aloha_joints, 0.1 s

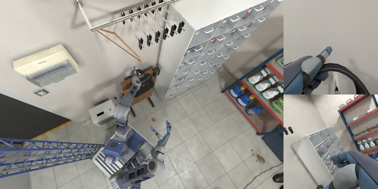R joints 10 -47 -12 103 47 60 38, 368 -100 1249, 50 85 -16, 87 -50 4, 81, tips 13 -10 103, 18 89 104, 3 90 105, -11 90 102. L joints 13 10 -7 110 79 -26 -9, 727 393 920, 79 13 -61, 1 -98 -19, 0, tips 54 -81 67, 19 -35 51, 4 -37 43, -10 -35 39. Torso joints 245. Camera 215 -95 2008, 29 25 -92, 63 -78 -1
[0.227, 0.179, -0.127, 1.918, 1.377, -0.452, -0.158, 0.00, 0.054, -0.081, 0.067, 0.019, -0.035, 0.051, 0.004, -0.037, 0.043, -0.010, -0.035, 0.039, 0.179, -0.828, -0.217, 1.792, 0.822, 1.045, 0.655, 1.00, 0.013, -0.010, 0.103, 0.018, 0.089, 0.104, 0.003, 0.090, 0.105, -0.011, 0.090, 0.102, 0.245]

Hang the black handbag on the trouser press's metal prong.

[0.230, 0.195, -0.125, 1.945, 1.297, -0.458, -0.066, 0.00, 0.054, -0.081, 0.067, 0.020, -0.036, 0.048, 0.004, -0.040, 0.044, -0.011, -0.037, 0.038, 0.179, -0.828, -0.217, 1.791, 0.822, 1.045, 0.655, 1.00, 0.013, -0.010, 0.103, 0.018, 0.089, 0.104, 0.003, 0.090, 0.105, -0.011, 0.090, 0.102, 0.244]
